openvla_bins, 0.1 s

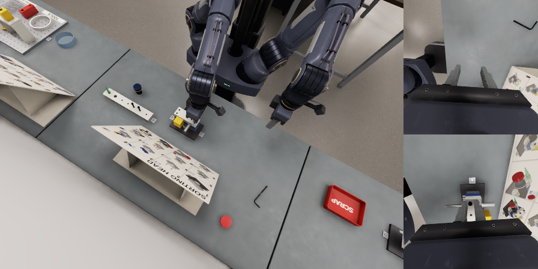R -20 -68 767, -9 38 92, -46 80 -38, 16. L 266 -55 692, -9 39 92, -50 78 -38, 48. Base. Camera 1648, 9 -39 -92

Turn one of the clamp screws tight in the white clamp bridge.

128 128 128 132 110 86 37 128 128 128 128 128 128 110 128 128 128
